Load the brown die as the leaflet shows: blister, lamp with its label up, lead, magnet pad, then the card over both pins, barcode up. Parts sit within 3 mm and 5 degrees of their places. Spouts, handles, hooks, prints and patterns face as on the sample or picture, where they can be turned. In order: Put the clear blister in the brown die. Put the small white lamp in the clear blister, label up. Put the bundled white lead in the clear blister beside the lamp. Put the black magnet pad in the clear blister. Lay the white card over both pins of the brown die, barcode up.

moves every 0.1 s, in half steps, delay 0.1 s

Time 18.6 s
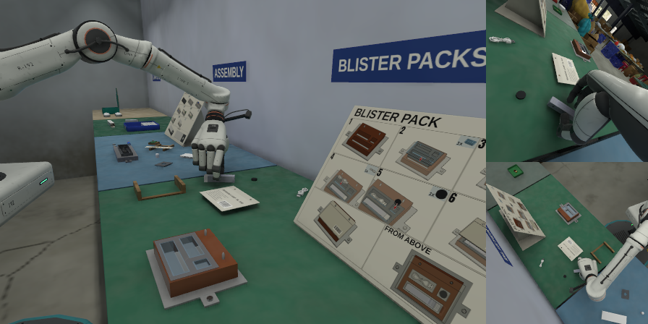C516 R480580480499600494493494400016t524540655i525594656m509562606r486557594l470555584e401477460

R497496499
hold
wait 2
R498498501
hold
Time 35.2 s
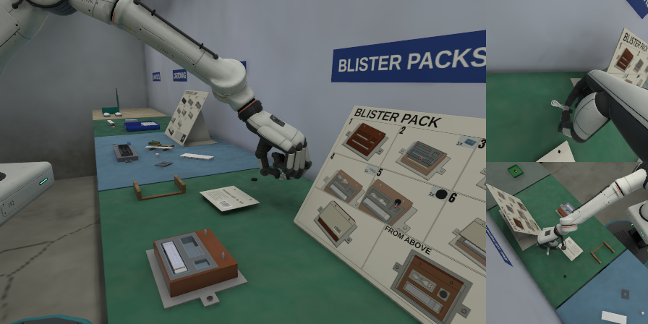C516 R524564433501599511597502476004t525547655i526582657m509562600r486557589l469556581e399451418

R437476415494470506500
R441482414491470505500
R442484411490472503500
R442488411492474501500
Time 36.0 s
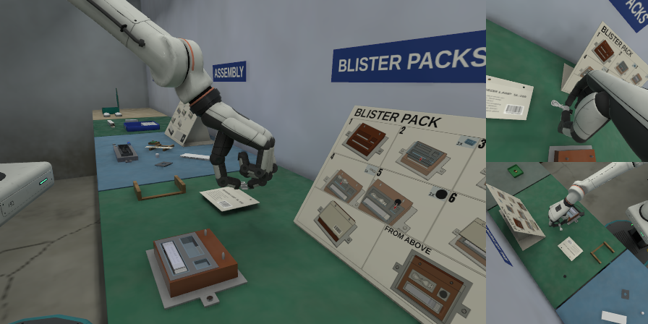C516 R499559395499600498599501516004t525547655i526582657m509562600r486557589l469556581e382438402

R445504415491474497500
R443512413492474496500
R443520413492474496500
R447532418494476494500
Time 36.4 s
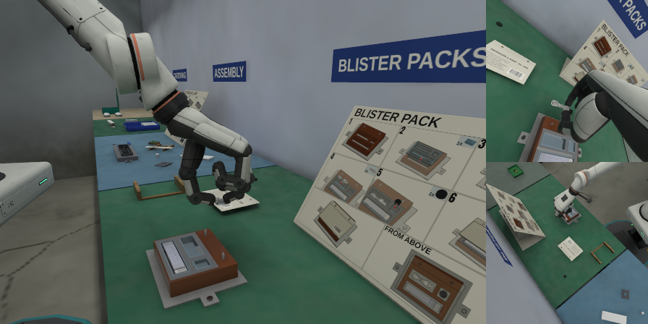C516 R487561377504600492594499535004t525547655i526582657m509562600r486557589l469556581e378436395

R452546429496478495500
R466546452497484497500
R479540475497492499500
R491522492
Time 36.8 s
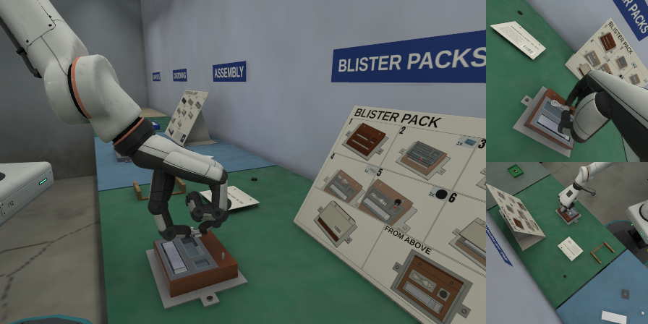C516 R480570366509599491589496546004t524547655i526582657m509562600r486557589l469556581e379439388

R497508497
hold
R498498501
hold
hold
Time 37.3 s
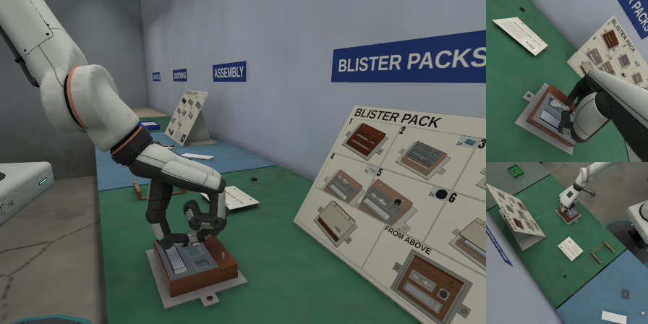C516 R480572365508599491589497546004t524547655i526582657m509562600r486557589l469556581e380439388

hold
R499498503
hold
R499498503500498500500
hold
R498498501
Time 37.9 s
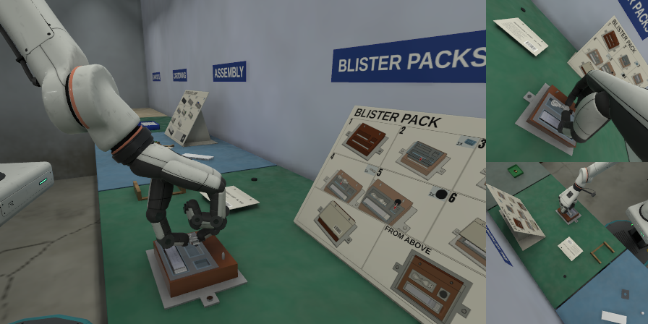C516 R480571366508599491588497547004t524547655i526582657m509562600r486557589l469556581e380439388

hold
R496502501501500496500
R494508502
R494512502
R498512501
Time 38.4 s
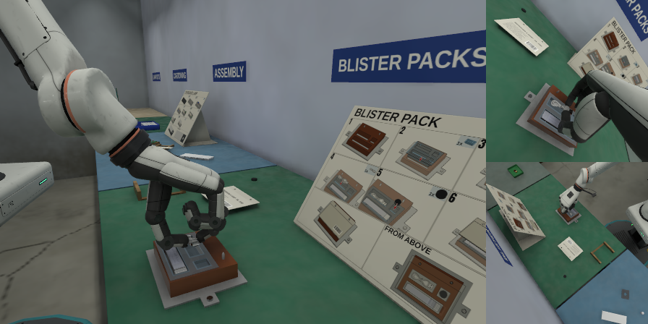C516 R480573366510599491588495547004t524547655i526582657m509562600r486557589l469556581e380440387

hold
R498500501499500498500
hold
hold
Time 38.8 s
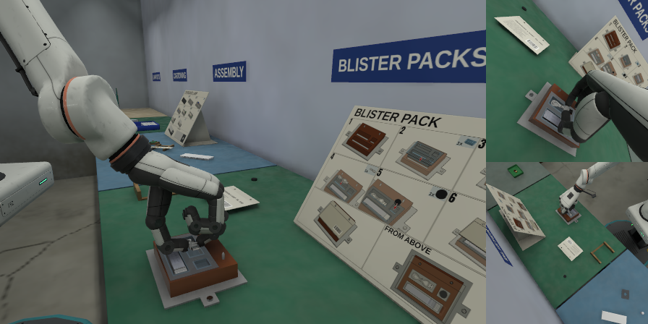C516 R480574366511599491588495547004t524547655i526582657m509562600r486557589l469556581e381440387

Ri500499499
Rt500501500i500499500
Rt500499500i500501500
Rt500498500i500502500
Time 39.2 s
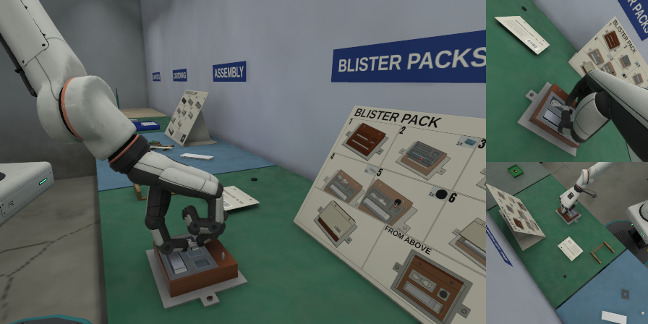C516 R480574366511599491588495547004t524547655i526582657m509562600r486557589l469556581e381440387

Rt500497500i500503500
Rt500497500i499503500
Ri499505500m500500502r500500502l500500502
Rt500501500m500500503r500500503
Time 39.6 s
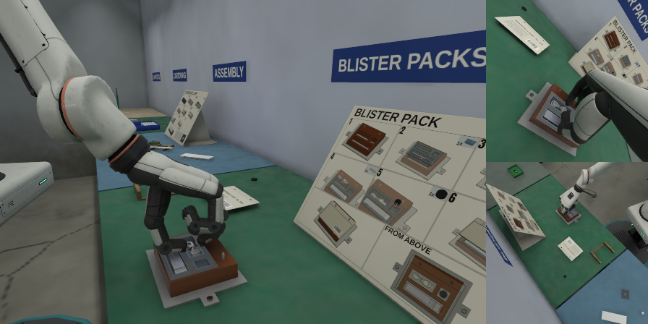C516 R480574366511599491588495547008t524544655i525585657m509562600r486557589l469556581e381440387

Rt500501500l500500502
Rm500500503r499500502l501500502
Ri500500499r499500502
Rl501499501
Rr500500501l500499501
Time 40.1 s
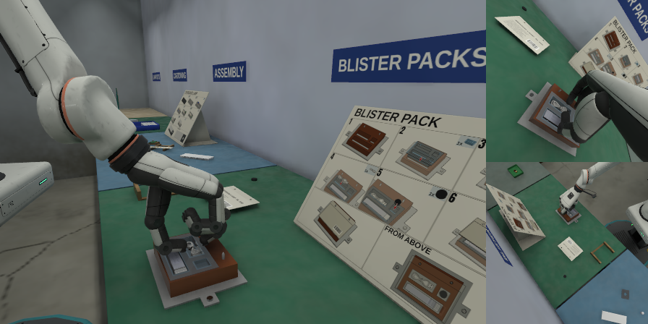C516 R480574366511599491588495547009t524545655i525589656m509562605r486557594l470555585e381440387

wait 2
R498486501
R498474501
R498456501
R498448501
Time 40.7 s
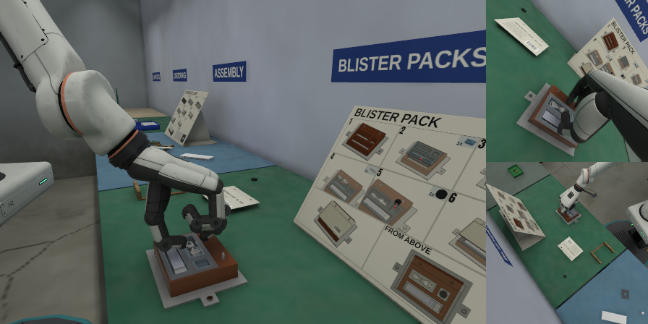C516 R480571366511599491588495547009t524545655i525589656m509562605r486557594l469555585e378438389

R498452501
R498468501
R500482500
hold
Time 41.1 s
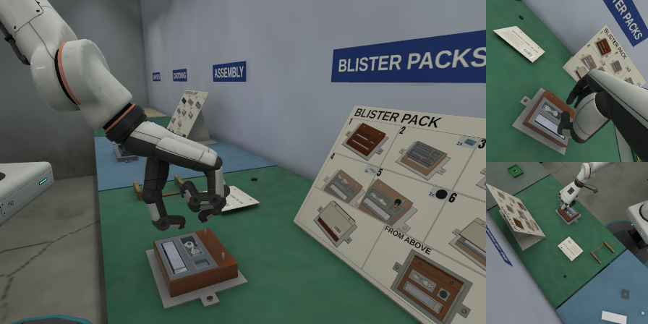C516 R480562366511599491588495547009t524545655i525589656m509562605r486557594l469555585e374436391

hold
hold
Rt500495500i500505500
Rt499489501i499511500
Rt497484507i497515507
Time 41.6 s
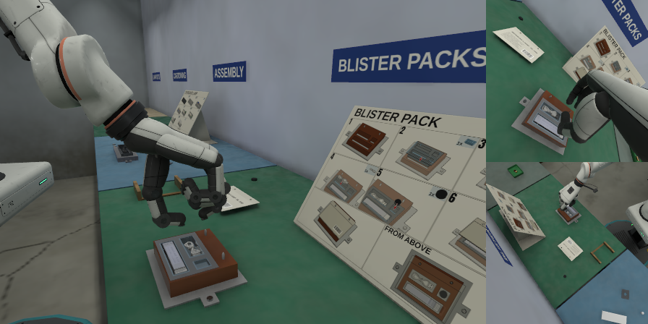C516 R480562366511599491588495547013t524542655i525591656m509562605r486557594l469555585e374436391

Rt495485514i497517517
Rt498484519i498513519
Rt502485514i499516513
Rt502484507i500514505
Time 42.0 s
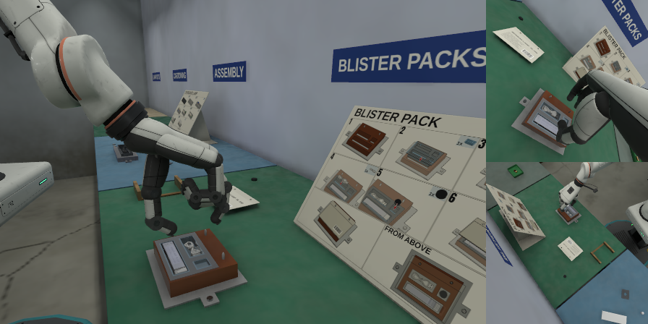C516 R480562366511599491588495547044t521522672i521612675m509562605r486557594l469555585e374436390

Rt500482502i500519501
Rt500480501i500518500
Rt500480500i500518500
Rt500482499i501515499
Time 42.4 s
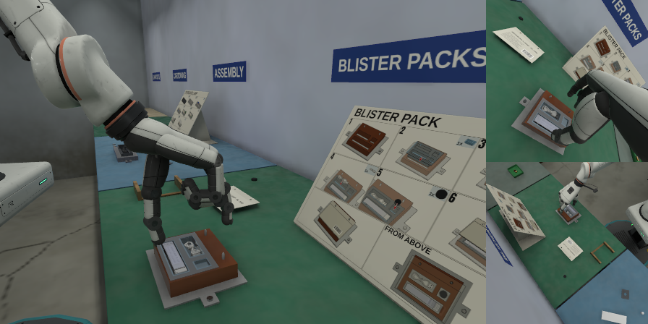C516 R480562366511599491588495547079t522499677i521636678m509562605r486557594l469555585e374436390

Ri501510498
Rt499495499
hold
hold
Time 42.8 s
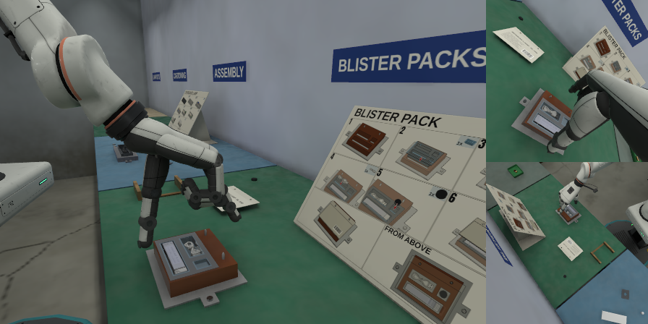C516 R480562366511599491588495547098t522484675i522645677m509562605r486557594l469555585e374436391

hold
R500496500501506502500
R501494497501512502500
R504492494499520504500
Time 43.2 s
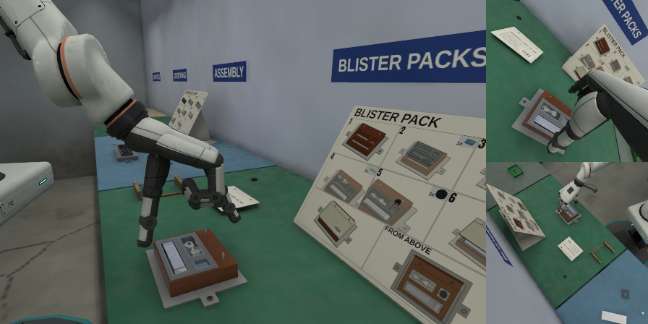C516 R480561366509599491590495543097t521484675i522644678m509562605r486557594l469555585e374436391

R506490492499528509500
R507486489499534509500
R509486489501536508500
R509486489501536508500
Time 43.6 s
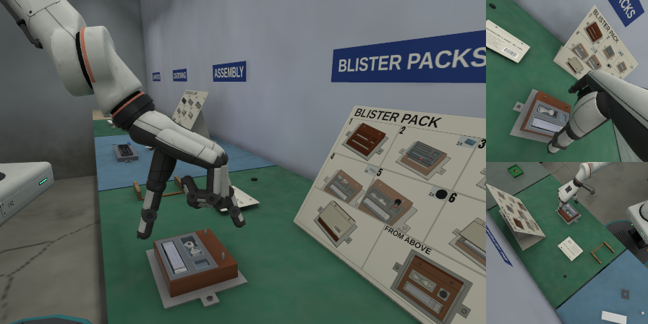C516 R481559363500600490598502520097t521484675i522644678m509562605r486557594l469555585e373435394

R507488489500534506500
R505488490501536504500
R505490490503536503500
R504492492503536501500
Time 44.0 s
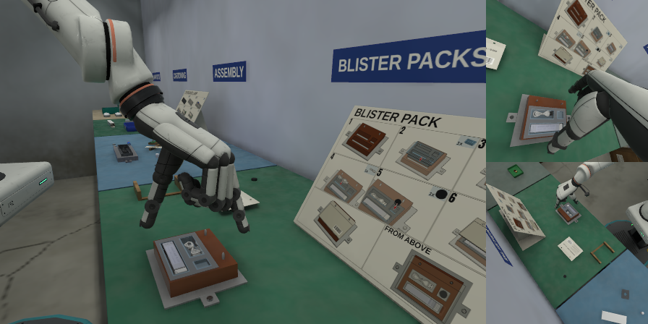C516 R483558361494600493600506493097t521484675i522644678m509562605r486557594l469555585e374434395

R502494493502536499500
R501494496501536497500
R500494494501536497500
R498496494501534497500
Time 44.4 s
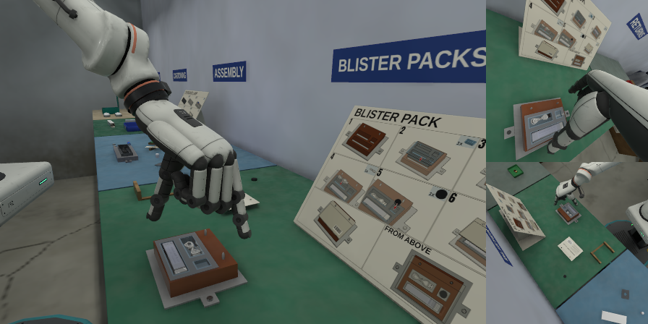C516 R483557359493600497594505467097t521484675i522644678m509562605r486557594l469555585e373434397

R497498497501534496500
R497500499499534496500
R497500499499536496500
R497502497498538494500
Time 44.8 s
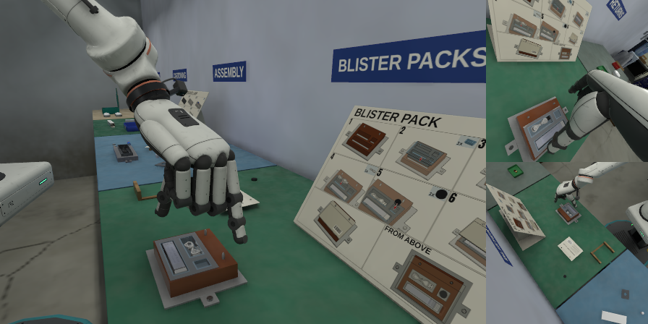C516 R483556359496600499583503444097t521484675i522644678m509562605r486557594l469555585e374434399

R497504497498538494500
R497506497496536495500
R499508496496536493500
R497516497494536494500
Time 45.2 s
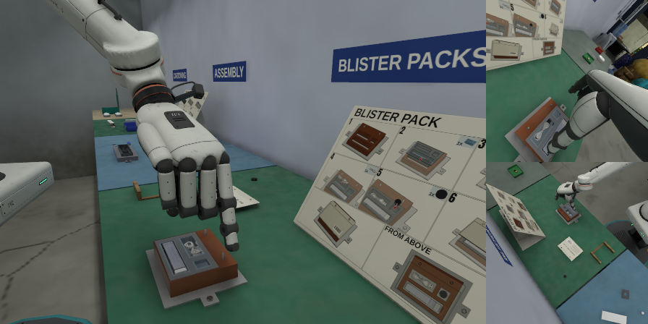C516 R484558358501600498564498423097t521484675i522644678m509562605r486557594l469555585e376434401

R497526497492534496500
R497532499492528496500
R497532499494518496500
R497524499497510499500
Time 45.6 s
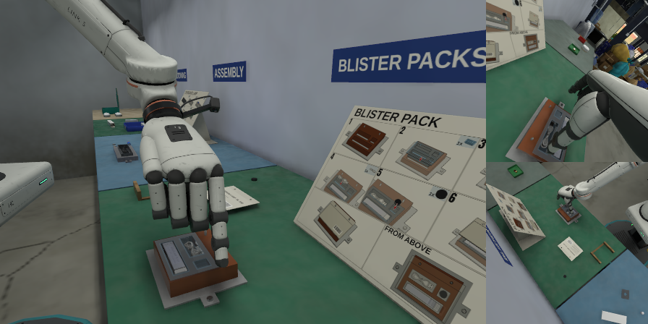C516 R484564357504600493547492412097t521484675i522644678m509562605r486557594l469555585e382438403

R497512499498504501500
hold
hold
R504502486
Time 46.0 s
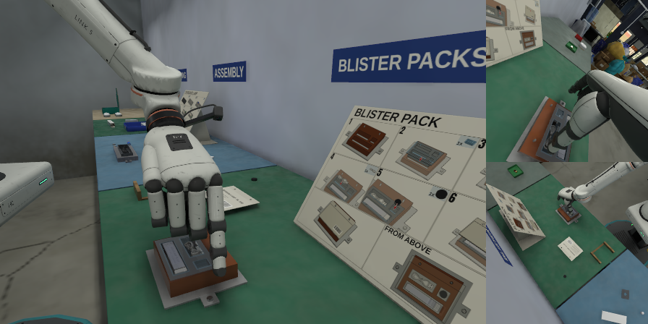C516 R484566357504600492545491411097t521484675i522644678m509562605r486557594l469555585e383438403

R512506473
R515512468
R514516470
R508514480
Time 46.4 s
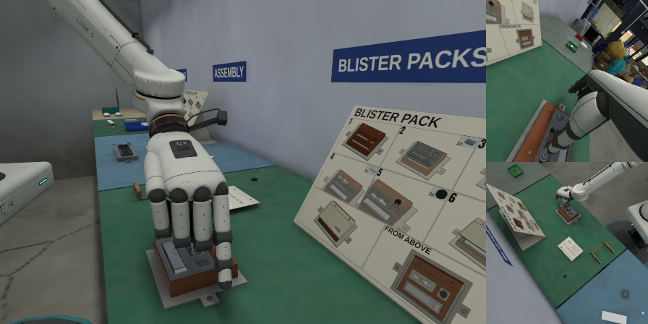C516 R487568351503600492545492411097t521484675i522644678m509562605r486557594l469555585e387441400

R501510491
hold
R498500501
R496500501
R495500504
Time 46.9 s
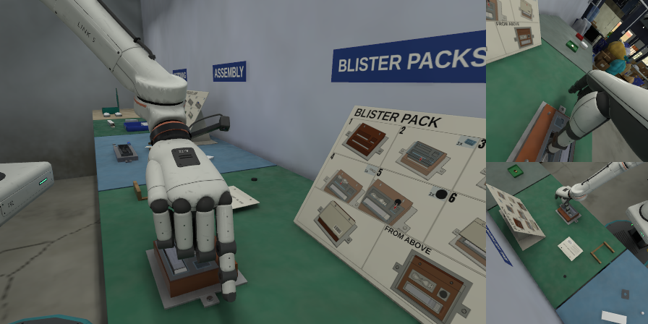C516 R487570349504600492545492411098t521484675i522644678m509562605r486557594l469555585e388442399

R493500504
R492500502
hold
hold
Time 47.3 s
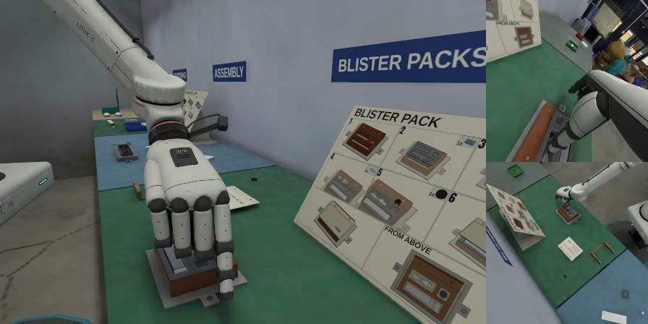C516 R487570350504600493545492411098t521484675i522644678m509562605r486557594l469555585e388442399

R498496501
R498492501
R498488501
R498484501
R498480501
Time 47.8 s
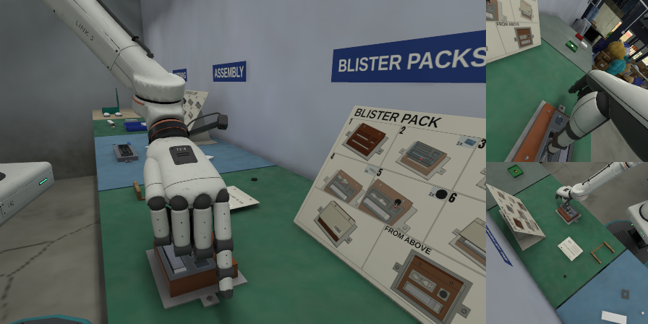C516 R487568350504600492545491411098t521484675i522644678m509562605r486557594l469555585e387441400

R498480501
hold
hold
R497498499
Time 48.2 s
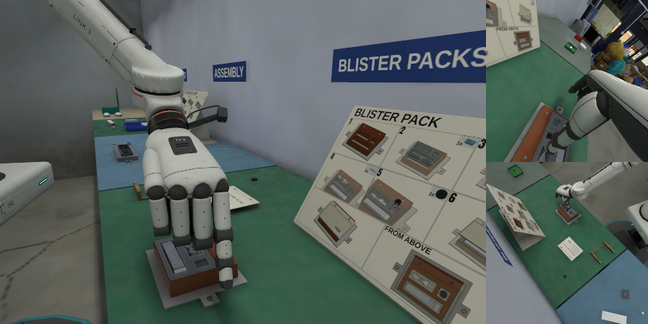C516 R486565350504600492545491411098t521484675i522644678m509562605r486557594l469555585e385440400

hold
hold
hold
R499484504500498500500t500505501i499495500
R500470515500496500500t500511501i499490500
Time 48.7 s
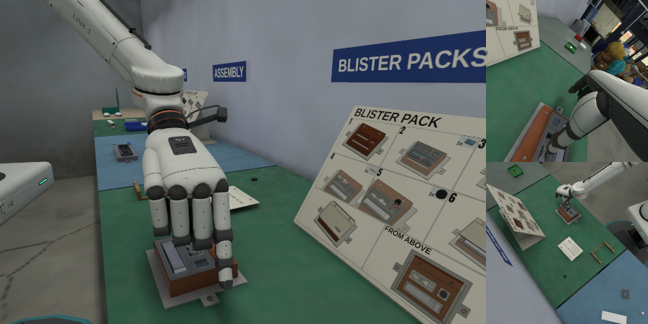C516 R487565350504600492546491411095t521485676i522642678m509562605r486557594l469555585e385440400

R505458541500490500500t500512501i500491500
R509460568500484500500t500513500i500494498
R514468590499480503500t500512500i500493499
R517480598499478503500t500513500i500489500
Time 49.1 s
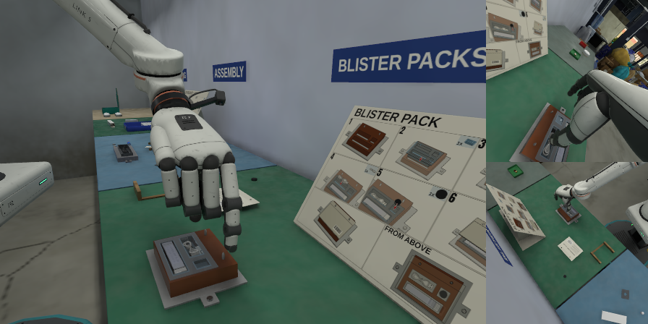C516 R489557363504600492555491417073t521502676i521630678m509562605r486557594l469555585e380436405

R517488604501476502500t500513500i500487500
R515494605501476504500t500512500i500487500
R515498605501476504500t500510500i500488495
R517500604501476504500t500509495i500488486
